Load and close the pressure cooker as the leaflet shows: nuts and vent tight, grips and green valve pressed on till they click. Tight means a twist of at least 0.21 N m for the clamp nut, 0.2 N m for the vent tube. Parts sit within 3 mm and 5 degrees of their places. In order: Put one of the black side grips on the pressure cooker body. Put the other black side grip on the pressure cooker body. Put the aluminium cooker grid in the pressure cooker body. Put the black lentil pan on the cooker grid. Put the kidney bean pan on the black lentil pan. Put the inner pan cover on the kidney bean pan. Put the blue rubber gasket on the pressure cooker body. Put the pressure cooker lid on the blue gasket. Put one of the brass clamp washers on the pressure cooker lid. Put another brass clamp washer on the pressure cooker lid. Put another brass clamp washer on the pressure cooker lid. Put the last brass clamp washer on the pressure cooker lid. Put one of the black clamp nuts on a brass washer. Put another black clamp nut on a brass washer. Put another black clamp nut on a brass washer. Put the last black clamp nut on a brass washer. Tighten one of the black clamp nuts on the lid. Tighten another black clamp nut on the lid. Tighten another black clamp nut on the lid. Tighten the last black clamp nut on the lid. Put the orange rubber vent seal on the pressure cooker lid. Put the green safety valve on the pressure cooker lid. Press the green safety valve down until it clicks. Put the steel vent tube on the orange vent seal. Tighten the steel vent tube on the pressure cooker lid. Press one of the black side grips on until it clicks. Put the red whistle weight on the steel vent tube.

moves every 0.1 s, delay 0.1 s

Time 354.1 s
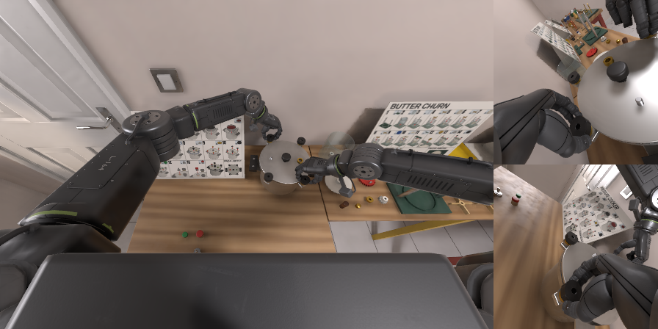C559 R555629311501600499419501558026t512522604i520560605m506560605r492533551l482533546e629556258 L528629360498600500401498489026t515479604i520440605m505441605r492466551l482467546e453571309 E500558

R498499499500470500500t501500500i500502500m500501500 L498498499500470499500t498499499i500498499m500498500l500500501e478488503
R499499500500452499500t501499500i500502500m500502500 L498499499500452500500t499500499i500498499m500497500
R498498500501443500500t500498500i500503500m500503500 L499500497500443499500t499501499i500497500m500497500e479485503
R498498500501438501500 L500500495500440498500e490501500
R497498499500434502500 L501499496500435498500
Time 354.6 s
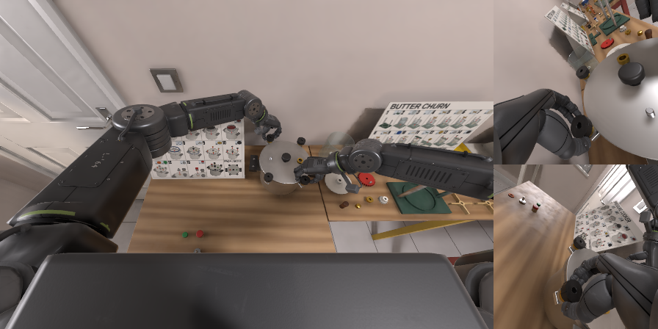C559 R555629311502600500404502528031t512520604i520563605m505562605r492533552l482533547e628556261 L528629360498600500410498456031t514481604i520437604m505437604r492466552l482467547e448567310 E500558

R497498499499430501500t500499500i500498500m500499500r500500501l500500501 L500497498501430498500t500501500i500502500m500501500r500500501l500500501
R496498499499427501500t501498500r500500502 L500497500502426499500t500502501r500500502
R497498499499428500500t501500500i500499500r500500503l500500503e464499553 L499497500502427499500t499500501i500501500m500501501r500500503l500500502e547506498
R498498499499447500500 L499498500502446500500t499501501m500499501
R499498499500473500500t500506499i499498500m500498500r500501501 L499498499502472500500t500495499i500502500m500502500r500499500e524494500
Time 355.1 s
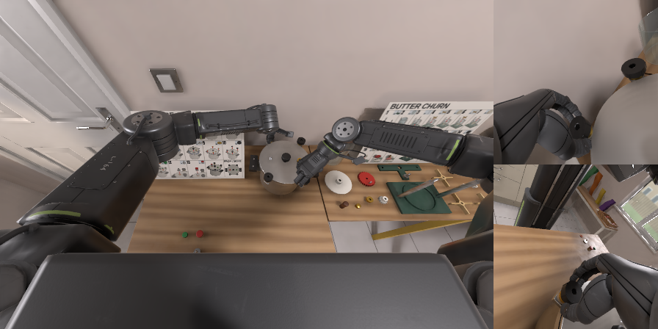C559 R554629311500600501421500439033t513518604i520563605m505563605r492533554l482533548e618558278 L528629359500600499481499402033t513483604i520438605m505438605r492467554l482467549e453571309 E500558

R499499499500510499500t500502500i500496500m500496500r500501501 L498499498501509501500t500497500i500503500m500504500r500500501
R499500498500540499500e518496476 L499499498500540501500t500500501i500504500e474490504
R500500498500561499500t500502500i500501500m499500500 L498499498500561501500t500497500i500499500m500501500r499500500
R500499499500570500500t501509498i499499499m500498499r500500498l501500499 L497499499499570500500t500491498i500502500m500502499r500500498l500500499
R500499499500571501500t502515496i499495499m500495498l501500498 L498499499500571499500t501485496i499505499m500505498l500500498
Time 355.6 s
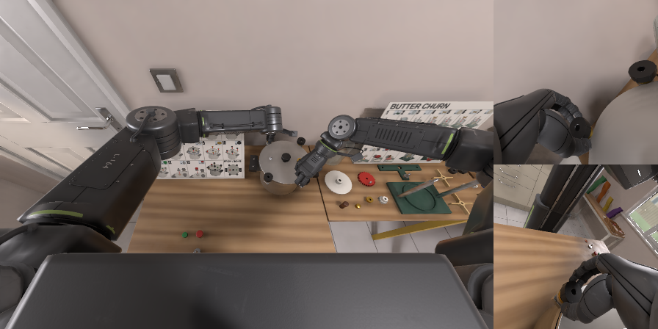C559 R554629311501600500416501446029t512519604i520561605m505560605r492534555l482533550e619556277 L528629359499600500473500404029t513482605i520440605m505440605r492466556l482467550e452568310 E500558

R500499498501568501500t503515496i499493499m500494498r500500497e522493458 L498498500500568499500t501486496i499507499m500507498r500500497l501500498
R500499498501565501500i499492499m500493498l500500498 L499497501501564498500t501486496i499509498m500509497l501500498
R499498497501562502500r500500498l500500498 L499497501501561498500r500500498l501500498
R498498497501558502500m500492498r500500498e509510473 L500498501500558497500r500500498l500500498
R497497498501542503500r500500498l501500498 L500497499500543497500t499487497r500500498l500500498
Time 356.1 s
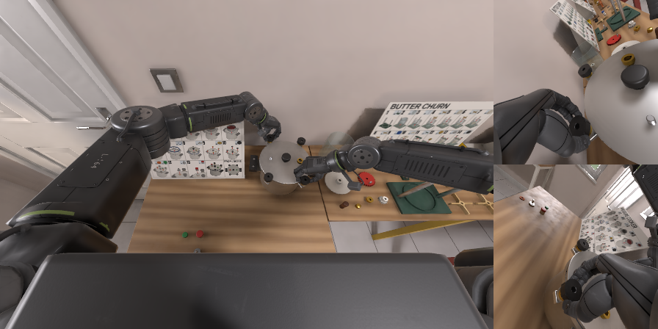C559 R555629312502600500406502535025t513523603i520561605m505560604r492534552l482533547e628554261 L528629360497600500407498463025t514478604i520439605m505440605r492466552l483467547e448569309 E500558

R498497499501525502500r500500498
L500497498t497486496m500507498r500500498l500500498
R497498499t502511498i500494499m499495499r500500498l500500498
Rt502509498i500495499m499496499 Lt498489497i499505499m501504499r500499498l500499499
R498498499501500500500l500501499 Lt498492498i499503499m501503499l500499499
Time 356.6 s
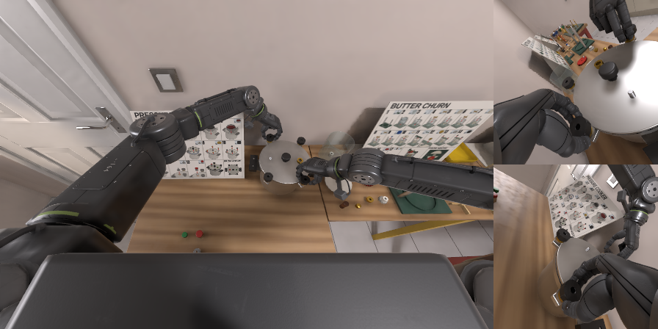C559 R555629311500600500426500567026t512521604i520560605m505559605r492534549l483533545e629557256 L528629360500600500400500500025t514479604i520441605m505442605r492467549l482467544e455572308 E500558

Rt503512497r499501499
Rt503513497i499495499 Lt498490498i499504500r499499499l500499499
Rt502514497i499494499m500495499l500501499 L499498498t498488497i500505499m500505498
R498499499500499500500t501507498i499497499m500498499 Lt499494499i500502500m500502500
R498499499500498500500t500499500i501500500m500501500r501500500l500499500 L499498498500498499500t501500500i500500499m500500501r501501501l500501501
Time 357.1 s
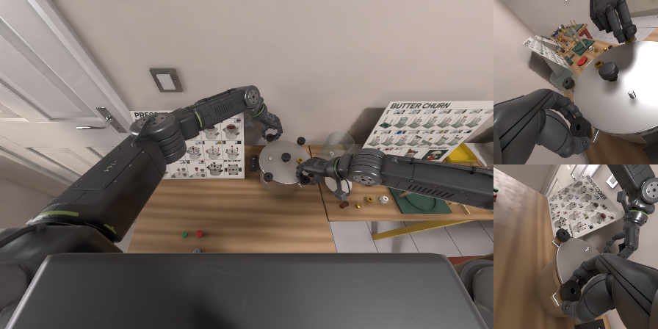C559 R555629311500600500426500567026t512521604i520560605m504558605r491535548l482534543e629557256 L528629360500600500400500500026t513480604i520441605m505441605r491465547l482465543e455572308 E500558

R498499498500487500500i500501500l500499501 L499498499500488500500t500501500i500499500m500499500
R499499498500471499500t500499500i500502500m500502500 L498499499500470500500t500501500i500498500e478490503
R499500499500455499500t500499500i500502500m500502500 L498499498500454501500t500501500i500498500m500498499
R499499500500445500500t500498500i500503500m500503500 L498500497500445500500t500502500i500497500m500497500e477482504
R498498500500440501500t500497500i500503500m500504500 L499500495500441499500t500503500i500497500m500496500e486497500
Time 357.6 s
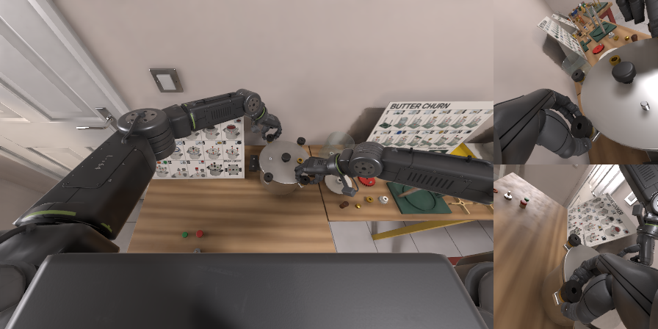C559 R555629311502600500408501540031t512519604i520563605m504561605r492535548l482534544e628556258 L528629360498600500405498467031t513482605i520438605m505439605r492466548l482466544e450570309 E500558

R497497500500435502500m500502500 L500499496500437498500t500504500r500500501e498507498
R497497499500431501500i500499500m500499500r499499502l500500501 L500498498501431498500t500501500i500501500m499500500r500500502l500500501
R496498499500427501500i500498500m501499500r500498503l500499503 L500497500502427498500m500501500l501501503
R496498498499426500500i500499500m501500500r499499505l500499506e465504553 L500498500502425499500t499498500i499500500m500501500r499500504l501501506e544507497
R497499499499440500500t500503500i500496500m501497500r500500506e468497545 L500498499502440500500i500501500r499500505e543499498
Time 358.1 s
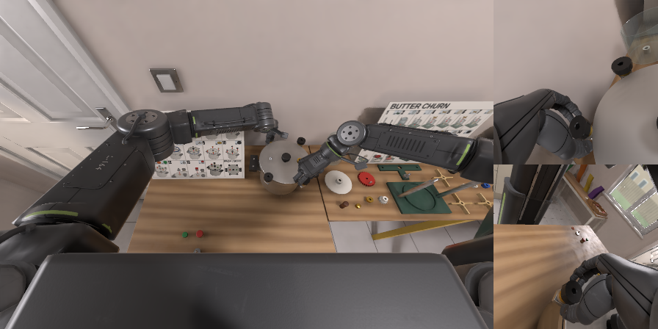C559 R555629312500600501412501452035t512516604i520564605m505563605r492533550l482533546e622557273 L528629359500600499466499406035t513484605i520437605m505437605r492466550l482467546e449570309 E500558

Rt501505500i500498500m500498500r500501504 Lt500494499i500502500m500502500
R500499499500499499500t500502500i500498500 L498498499501498501500t500497500
R500499498500533499500t500501500 L498499498500532501500t500497500i500504500m500504500r500500501e479493503
R500499498500557499500t500507498i499496499m500496499r500500499l501500499 L498499499500556500500t500495499i500501500m500502499
R500499498500569500500t501513497i499493499m500493498r500500497l501500498 L498499498500569500500t501489498i499503500m500504499r500500498l500500498
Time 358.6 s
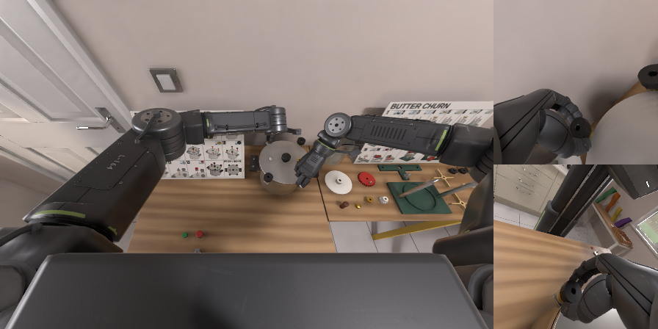C559 R554629311500600501424501435030t512519604i520561605m505561605r492534555l482533550e616556281 L528629359500600500487500401029t513481605i520440605m505440605r492466555l482467550e456569309 E500558

R500499498500571501500t502515496i499492499m500492498e528495453 L497499499500571499500t501484496i499505499m500506498
R500499499500569501500t503515496i499492498l501500498 L497498500500569499500t500486496i499507498r500500497
R500499499500566501500i499492498r500500498l500500498 L498498501501565498500t499486496i499510498m500509497r500500498l501500498
R499499498501563501500i499491498m500493498r500500498 L499498502501562498500m500510497r500500498
R498499497501560502500t501512497i499492498 L499498502501560498500t499488497i499509499m500509498
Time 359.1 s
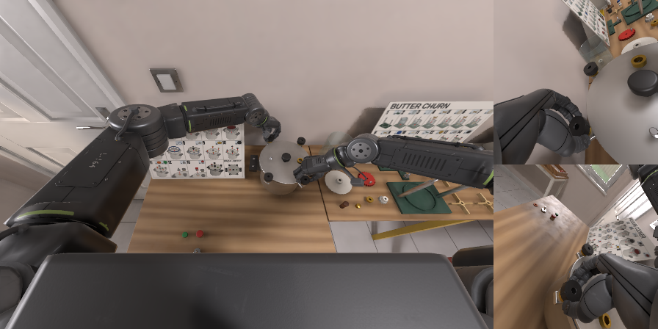C559 R555629312502600500403502522025t513522604i521560605m505559605r492534552l483533547e626554264 L528629359498600499413498451026t514478604i520440605m505439605r492466552l483467547e447567310 E500558

R498498498502546503500t500505499i499496499m500497499e505511480 L500498501500547497500t499495499i500504499m500504499
R498498499t501500500i499500500m500499500r500500501l500500501 L500498499500527497500t500499500i500500499m500499500r500500501l500500501
R499499499501498501500t501499500i500501500m500501500 L499498498500498498500t500499500i500499500m500498500
R499499499500472500500t501499500i500502500m500502500 L499498498500471499500t499499499i500498500m500497500e479489503
R498499500500453499500t501498500i500502500m500502500 L498499498500453500500t499500499i500498500m500497500
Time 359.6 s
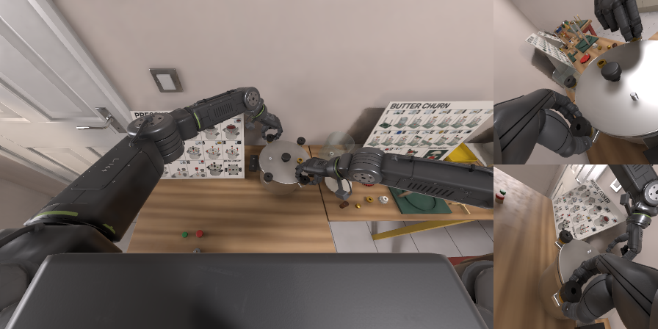C559 R555629311500600500420500560029t512520604i521562605m505561605r492534552l482533547e629557257 L528629360499600501400499491029t515480605i520438605m505439605r492467552l482467547e453572309 E500558

R498499500500443500500t500497500i500503500m500503500 L499500497499444499500t500502500i500497500m500496500e479485503
R498498500501439501500t500498500i500502500 L500500496500440498500t500502500m500498500e488501499
R497497500500434502500t500498500i500501500r500500501l500500501 L500499497500436498500i500498500
R497497499500430501500i500499500m500499500r500500502 L500497499501431498500t499502500i500501500m500502500r500500501l500500501
R496498499499427501500m500499500l500500501 L500497500502427499500i500502500r500500502
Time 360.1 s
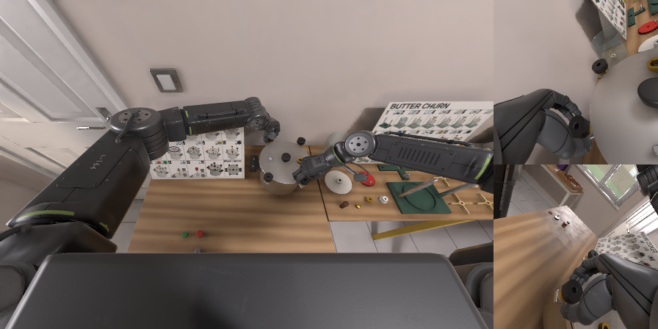C559 R555629312501600501401501486034t512517604i521564605m505564605r492534552l482533548e625556266 L528629359499600499435498424035t514482604i520435605m505436605r492466552l482467548e446569309 E500558

R497499499499427500500t500500501i499499500r499500503l500500502e464502552 L500498500502426499500t499499500i500501500m500501500r500500503l500500502e546503498
R498499499499445500500i499500500 L500498499502443500500t499500500l500500502e542495499
R499498499500470499500t501505500i499498500m500498500r500500501l500500501e481495525 L499498499502468500500t500495500i500502500m500502500r500500501l500500501
R499499498500506499500t500503500i500497500m500497500 L498498498501505501500t500497500i500504500m500503500e499489503
R499499498500538499500t500503500i500496500m500496500 L498499498500538501500t500501500i500505500m500504500
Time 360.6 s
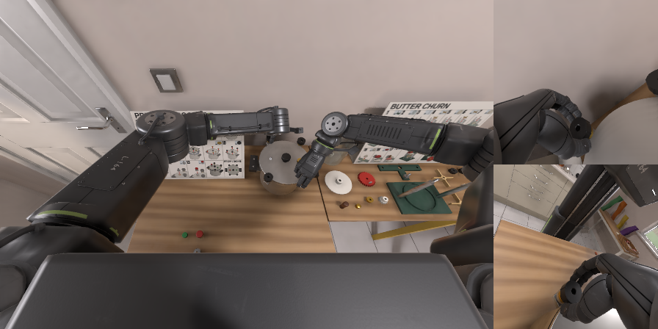C559 R554629311499600501437500422031t513519604i520562605m505562605r492533555l482533550e615557282 L528629359501600500506500400031t513482604i520438605m505438605r492467555l482467550e458570308 E500558

R500500498500560500500t500501500i500501500m500500501 L497499498500560501500t500498500i499500500m500501500
R500499499500570500500t501507499i500499500m500498500e530495454 L497499498499570500500t500492498i499502499m500502499r500499499l500500499e465490503
R500499499500571501500t502514497i500496499m500495498r500500498l501500498 L498499499500571499500t501485497i499505499m500505498r500500497l501500498
R500499498500569501500t502516496i499493499m500493498 L499498500500568499500t501485496i500507499m500506498
R500499497501565501500i499493499m500494498r500500497 L499497501501564498500i500509499m500508498r500500498l501500498
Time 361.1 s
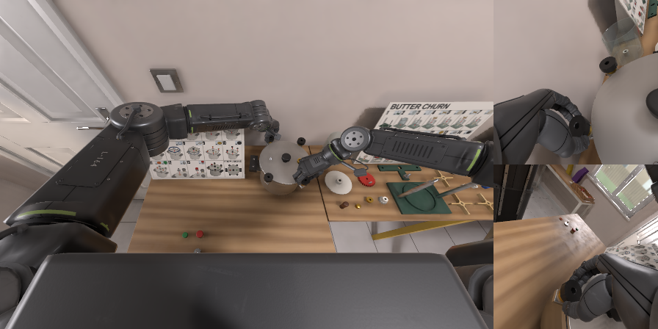C559 R555630311502600500401502490026t511522604i520561605m506559605r492533554l482533549e623556270 L528630359498600499432498427026t513477604i519438605m505440605r492466553l482467548e448566310 E500558

R499498497501562502500t503515496i499491499m499492498l501500498 L500497501501562498500r500500498l500500498
R498498497501559502500t502511497i499493499m499494498e508510474 L500497500500558498500t501490498i499507499m500507499
R497497498501543503500t501504499i500497499m500497499r500500501l500501500 L500497499500543497500t500496499i499502499m500502499r500500499l500500501
R498498499501522502500t501500500i500500499m501500500l500500501 L500498498500522497500t499499500i500500499m500499500r500500501
R498498499501492501500t501499500i500501500m501501500 L499498498501492499500t499499500i500499500m500498500
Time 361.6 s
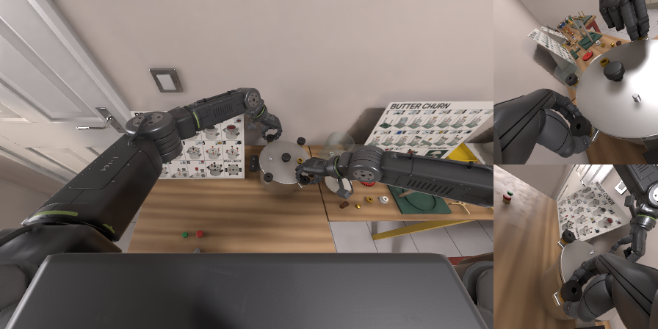C559 R555629311501600499422501562026t510521604i520561605m505559605r492533553l483533547e628556257 L528629360499600499400499493027t514479604i519439605m505441605r492466551l482467547e453571309 E500558

R498499499501467500500t501499500i500502500m500502500 L498498498501467500500t499499499i500498500m500497500e478488504
R498499499500450500500t501499500i500503500m500502500 L498499498501450501500t499500499i500497500m500497500
R498498500500442500500t501497500i500504500m500504500 L499500496500443499500t500502499i500496500m500497500e481487503
R498498500500438501500t500497500m500504500 L500500496500440498500t500502500m500499500e490501499
R497497500500434501500t500496500i500501500m500502500 L501499497500435498500t500503500i500499500r500500501
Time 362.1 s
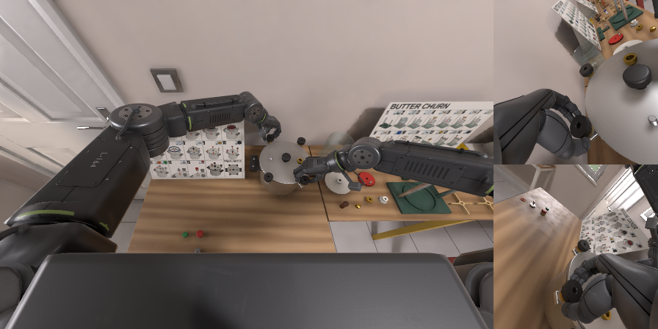C559 R555630311502600500402502518033t512519604i520565605m506564605r492533553l483533548e627556261 L528629360498600500415498447033t513481604i520435605m505437605r492466552l482467548e447567310 E500558

R497498499500430501500t500498500i500497500m500499500r500500501l500500501 L500498499501430498500t500502501i500502500m500501500r500500502l500500501
R497498499500427501500t501499500 L500497500502426499500
R497499499499429501500t501503500m500497500r500500502l500500502e465499551 L499498499502428500500t500499500m500502500r500500502l500500502e546502498
R498499499499449500500t501501500i500500501m500499500 L499498499502448500500t500500501i500502500m500501500
R499498499499476499500t501506499i500498500m500497499r500501500 L499498498502476501500t500495499m500502500
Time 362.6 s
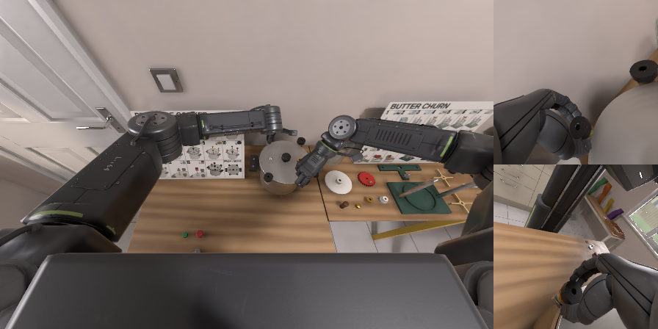C559 R554629311499600501428500431033t512517604i520563605m506563605r492533555l482533549e618558278 L528629359501600499493499400033t513483604i520436605m505438605r492467555l482467550e454571309 E500558

R499499498500513499500t500501500i500498500m500498500r500501500 L498498499501513501500t500499500e492493502
R499499498500543499500m500499500 L499499498500543501500t500497500i500504500m500503500
R500499498500563500500t501505499i500496499m500497499l500500499e529495459 L498499498500563500500t500496500i500501500m500501500e461490503
R500499499500571500500t502512498i499494499m499494499r499500497l500500498 L498499498500571500500t501490498i500503500m500503499r500499498l500500498
R500499499500571501500t502515496i499493498m499493498 L498498499500570499500t501485496i499506499m500507498r500500497
